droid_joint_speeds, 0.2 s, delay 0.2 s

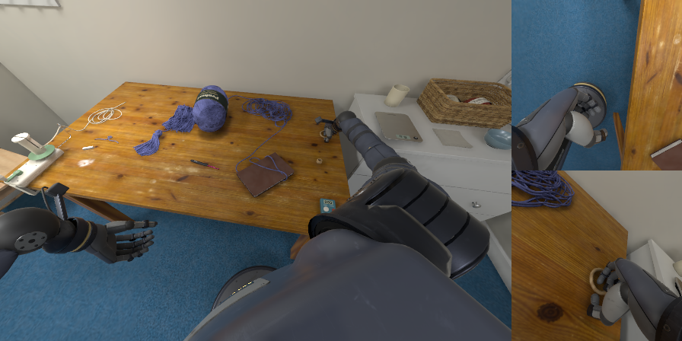R joints 7 57 5 56 44 -47 20, 451 -737 -4, 0 0 -100, 71 -71 0, 11, tips 17 29 106, 17 65 107, 6 44 74, -10 40 66, -21 39 59. L joints 69 56 -80 124 84 -74 151, 405 110 143, -7 -81 -58, -6 -57 82, 34, tips 15 -22 125, 21 -71 126, 4 -72 126, -12 -72 122, -27 -74 109. Torso joints 667. Head -35 53. Camera 110 -43 620, 49 -35 -80, -58 -81 0

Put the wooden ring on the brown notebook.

[0.00, 0.00, 0.00, 0.00, 0.00, 0.00, 0.00, 0.97, 0.000, 0.000, 0.000, 0.001, -0.014, -0.001, 0.000, 0.000, 0.000, 0.000, 0.000, 0.000, 0.000, 0.000, 0.000, 0.00, 0.00, 0.00, 0.00, 0.00, 0.00, 0.00, 0.64, 0.000, 0.000, 0.000, 0.000, 0.000, 0.000, 0.000, 0.000, 0.000, 0.000, 0.000, 0.000, 0.000, 0.000, 0.000, 0.000, 0.00, 0.00]
